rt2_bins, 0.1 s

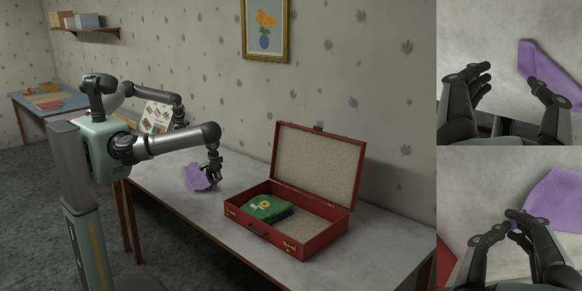R 539 -221 72, 8 8 -99, -1 100 8, 1, tips 0 -5 143, 23 2 145, 0 13 149, -23 1 145. L 631 213 147, 0 2 -100, 27 -96 -2, 65, tips 0 42 145, 23 -40 147, 0 -40 147, -23 -41 147. Base. Camera -530 -1569 949, 59 72 -36, 76 -65 -6

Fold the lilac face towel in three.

0 128 128 128 128 128 128 255 128 128 128 128 128 128 128 128 128 128 128 128 133 127 121 129 129 115 123 128 128 128 128 128 128 128 128 128 128 128 128 128 128 128
